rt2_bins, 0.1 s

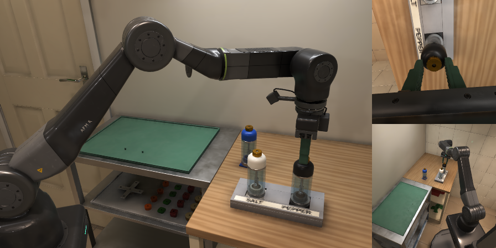R 758 -31 174, -1 0 -100, 56 83 0, 34. Base. Camera 364 -651 603, 14 89 -43, 98 -19 -7

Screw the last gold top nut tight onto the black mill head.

0 128 128 128 128 127 128 175 128 128 128
